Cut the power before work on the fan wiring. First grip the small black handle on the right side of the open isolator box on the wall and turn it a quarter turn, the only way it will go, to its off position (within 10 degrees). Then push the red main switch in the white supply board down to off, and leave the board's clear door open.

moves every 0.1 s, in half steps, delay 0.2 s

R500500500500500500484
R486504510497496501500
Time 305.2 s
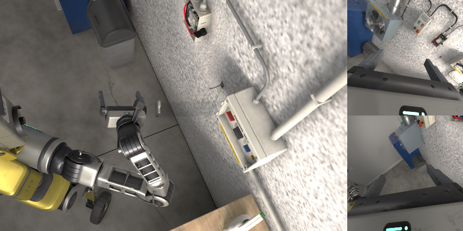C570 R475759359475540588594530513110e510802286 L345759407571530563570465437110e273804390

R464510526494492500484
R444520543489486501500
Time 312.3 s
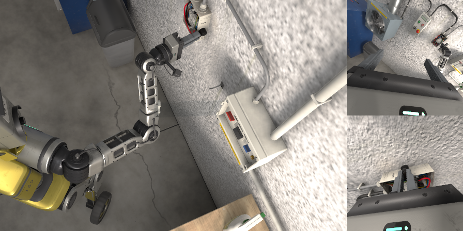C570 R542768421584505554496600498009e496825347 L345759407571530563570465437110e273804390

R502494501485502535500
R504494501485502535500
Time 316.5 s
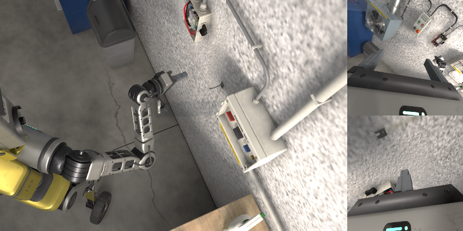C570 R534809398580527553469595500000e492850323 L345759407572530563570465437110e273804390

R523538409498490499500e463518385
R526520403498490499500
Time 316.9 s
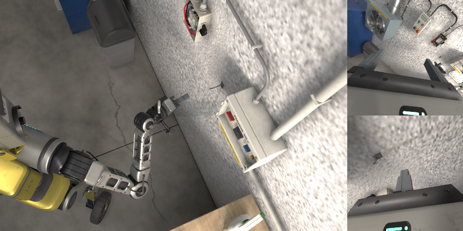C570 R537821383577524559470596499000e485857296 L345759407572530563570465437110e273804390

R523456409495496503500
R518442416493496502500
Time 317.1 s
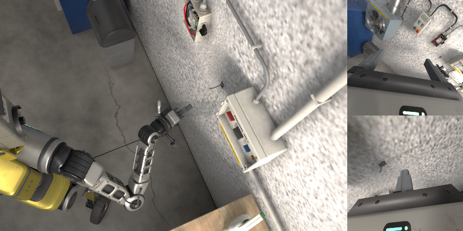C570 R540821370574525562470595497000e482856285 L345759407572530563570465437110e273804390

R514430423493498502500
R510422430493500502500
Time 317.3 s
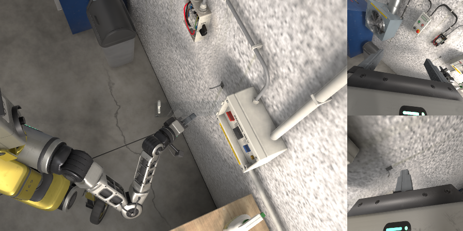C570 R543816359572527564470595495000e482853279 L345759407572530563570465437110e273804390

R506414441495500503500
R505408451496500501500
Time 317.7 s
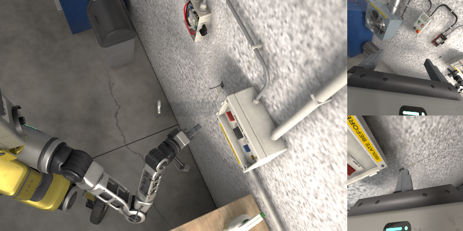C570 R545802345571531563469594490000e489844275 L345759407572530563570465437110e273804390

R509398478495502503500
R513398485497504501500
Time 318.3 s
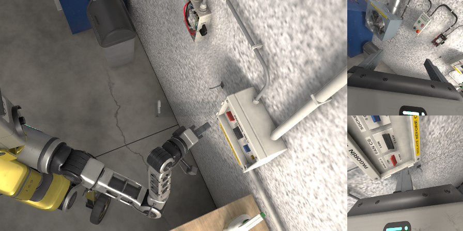C570 R548767336572536560466593485000e505815278 L345759407571530563570465437110e273804390

R522484509
R515492507
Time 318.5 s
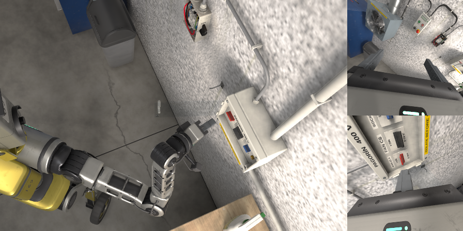C570 R552761337572537559466593485000e506808279 L345759407571530563570465437110e273804390

R507496504500502500500
R504498501
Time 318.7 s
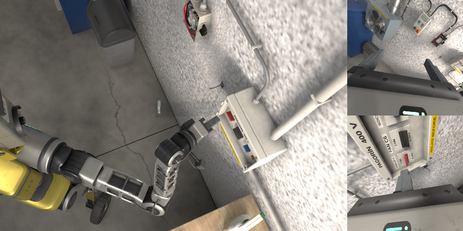C570 R554759338572536559466593485000e507806280 L345759407571530563570465437110e273804390

hold
hold
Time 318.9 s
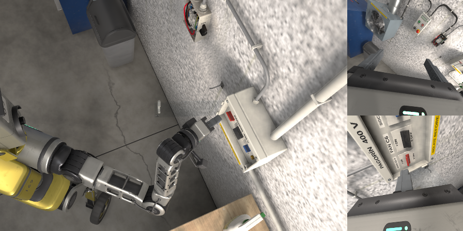C570 R555759339572536559466593485000e507805280 L345759407571530563570465437110e273804390

hold
R518502508
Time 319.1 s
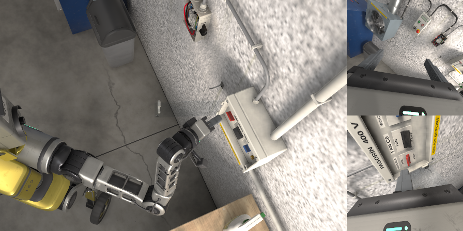C570 R555759339573537558465593485000e507805280 L345759407571530563570465437110e273804390

R538504518
R546508521
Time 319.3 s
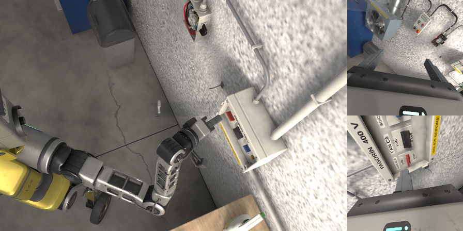C570 R556759339573536558466593485000e507805280 L345759407571530563570465437110e273804390

R543508518
R531508514
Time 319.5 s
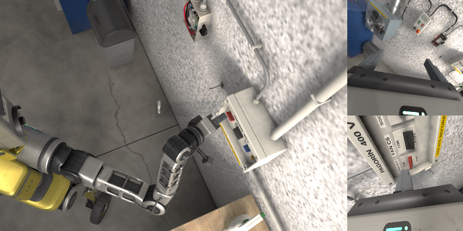C570 R561759341573537558465593485000e507804280 L345759407571530563570465437110e273804390

R518512510
R509514505
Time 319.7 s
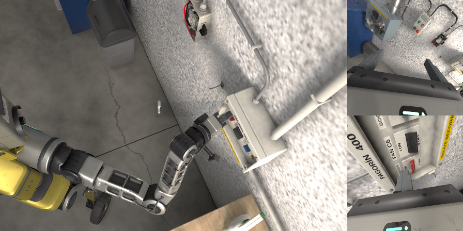C570 R565760343573537558465593485000e507803280 L345759407571530563570465437110e273804390

R502516501
R499516497
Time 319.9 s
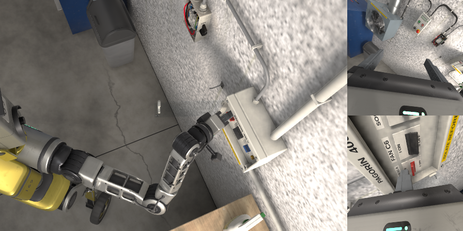C570 R567762344573536558465593485000e507803280 L345759407571530563570465437110e273804390

R497514497
R495516496
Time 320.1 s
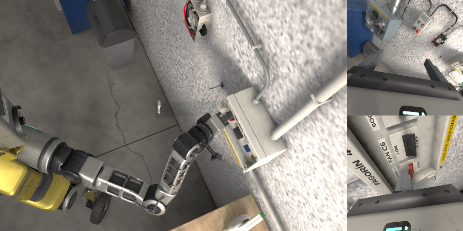C570 R567763344573536558466593485000e507805280 L345759407571530563570465437110e273804390

R493520496
R493524496
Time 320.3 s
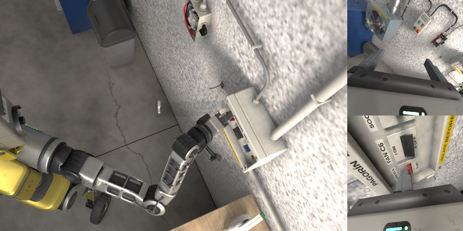C570 R566764344573535559466593486000e507806280 L345759407571530563570465437110e273804390

R495528496
R498526499
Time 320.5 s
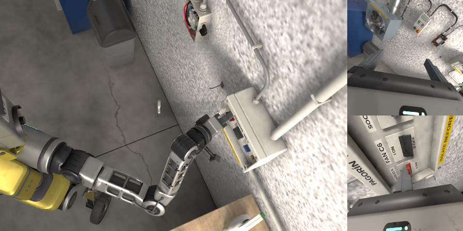C570 R566765344573534559468594486000e507808280 L345759407571530563570465437110e273804390

R500520500497498503500
R502518501
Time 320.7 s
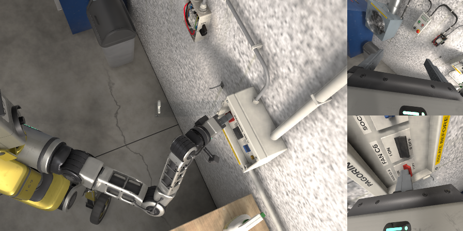C570 R566766343573535559467593486000e506809279 L345759407571530563570465437110e273804390

hold
hold
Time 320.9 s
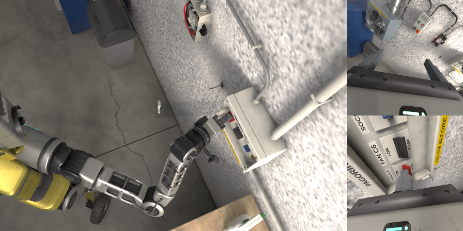C570 R565767343573534559468594486000e506810279 L345759407572530563570465437110e273804390

R491504495
R476496488
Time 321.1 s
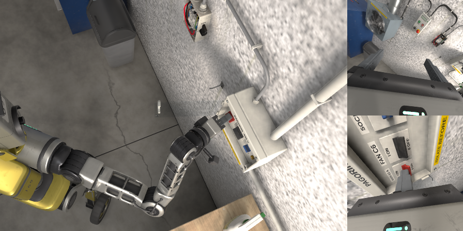C570 R565767343573534559468594486000e506811279 L345759407571530563570465437110e273804390

R456490480
R439486472500500500540
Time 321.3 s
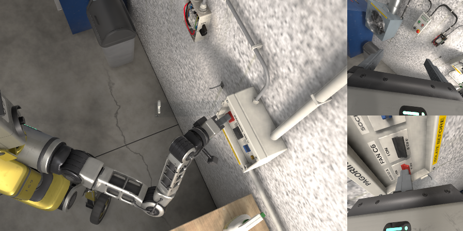C570 R564768343572536559467593485000e506810279 L345759407571530563570465437110e273804390

R432492470500500500540
R434498471499500502540
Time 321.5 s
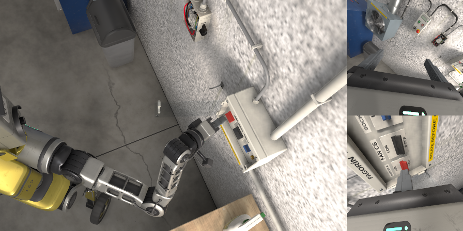C570 R558766340572536559466593485000e506811279 L346759407571530563570465437110e273804390

R443502474499500502540
R452502479500500500540
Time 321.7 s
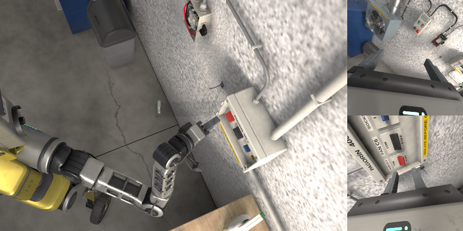C570 R551765337572536559466593485045e506813279 L345759407571530563570465437110e273804390

R466502487500500500536e496504492
R482502492
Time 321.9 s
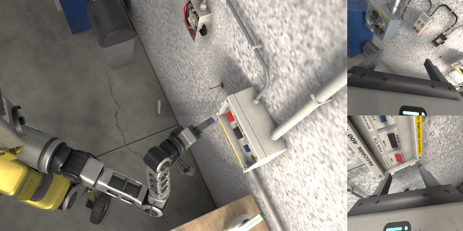C570 R545766334572536559466593485085e505814279 L345759407571530563570465437110e273804390

R492502498
hold
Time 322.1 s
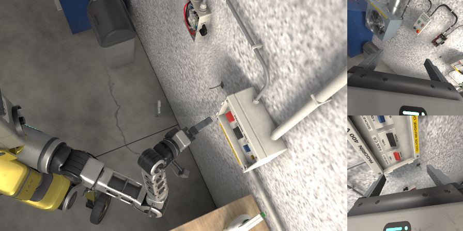C570 R542766333573536559466593485110e505815278 L345759407571530563570465437110e273804390

R500500500
hold
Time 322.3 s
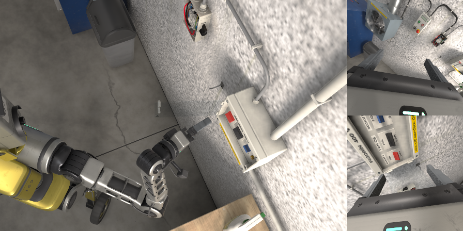C570 R541766332572536559466593485110e505815278 L345759407571530563570465437110e273804390

hold
hold
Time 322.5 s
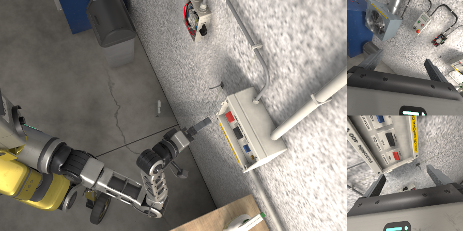C570 R541766332572536559466593485110e505815278 L345759407571530563570465437110e273804390

hold
hold
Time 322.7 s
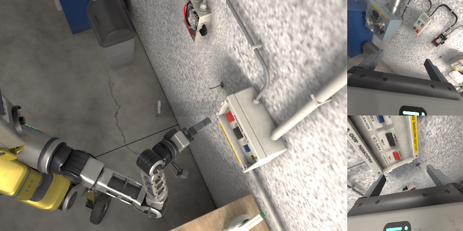C570 R541766332572536559466593485110e505815278 L345759407571530563570465437110e273804390

hold
hold
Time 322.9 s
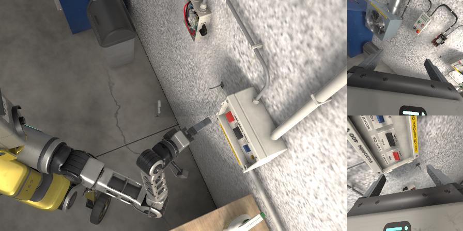C570 R541766332572536559466593485110e505815278 L345759407571530563570465437110e273804390

done
